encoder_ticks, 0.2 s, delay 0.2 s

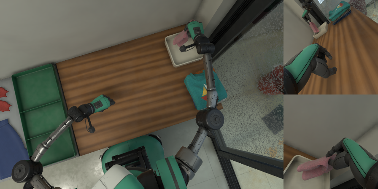R joints 83 58 -62 48 83 -34 -10, 720 -564 173, 39 -5 -92, 91 -12 40, 0, tips 8 36 124, 23 50 126, 6 45 63, -10 43 56, -22 42 51. L joints 76 43 -77 107 89 -45 -22, 470 -22 81, 4 -21 -98, -21 95 -21, 17, tips 15 -24 124, 15 -70 125, 6 -43 74, -10 -40 66, -21 -39 60. Torso joints 202. Base. Camera 301 -155 1164, 16 -5 -99, -32 -95 0
2995,2708,1338,2591,2997,1665,1931,0,8,36,124,23,50,126,6,45,63,-10,43,56,-22,42,51,2917,2535,1172,3268,3065,1538,1799,17,15,-24,124,15,-70,125,6,-43,74,-10,-40,66,-21,-39,60,202,0,0,2048

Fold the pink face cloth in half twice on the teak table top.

3005,2745,1294,2680,2817,1669,2191,0,17,51,120,20,37,119,6,45,62,-11,42,57,-21,41,51,2917,2535,1172,3268,3065,1538,1799,17,15,-23,124,15,-69,125,7,-43,74,-10,-40,66,-21,-39,60,202,0,0,2048
